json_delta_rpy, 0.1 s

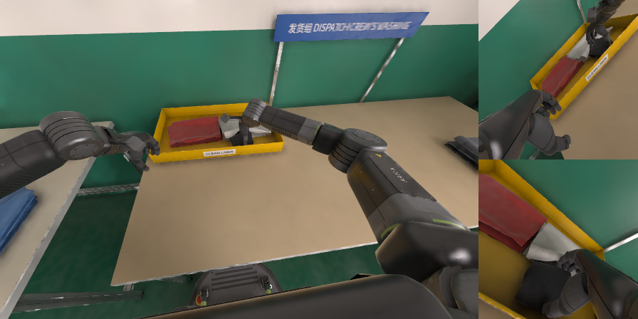R 642 -111 49, -1 0 -100, 100 1 -1, 78, tips 15 0 125, 21 94 125, 4 94 125, -12 94 122, -28 95 107. L 460 227 152, -1 0 -100, -97 25 1, 50, tips 15 -14 124, 21 -79 125, 4 -79 125, -13 -80 122, -27 -82 110. Base. Head -8 48. Camera 98 -10 559, 62 -9 -78, -14 -99 1

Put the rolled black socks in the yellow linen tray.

{"right": {"position": {"x": 0.5, "y": 0.2, "z": 1.8}}}
